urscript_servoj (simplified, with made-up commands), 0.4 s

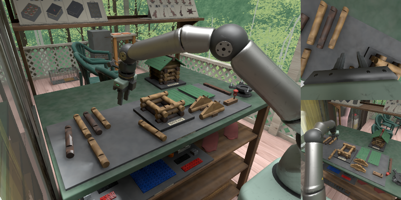R joints -36 44 -15 65 9 58 -7, 661 316 121, 24 6 -97, 49 -87 7, 37. Torso joints 472. Camera -55 643 504, 75 -50 -44, -55 -83 0
servoj([-0.6342, 0.7677, -0.2688, 1.1351, 0.1570, 1.0100, -0.1286])
rq_move(168)
set_torso([0.472])

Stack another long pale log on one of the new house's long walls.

servoj([-0.7015, 0.9475, -0.3472, 0.8971, 0.1834, 1.0412, 0.2342])
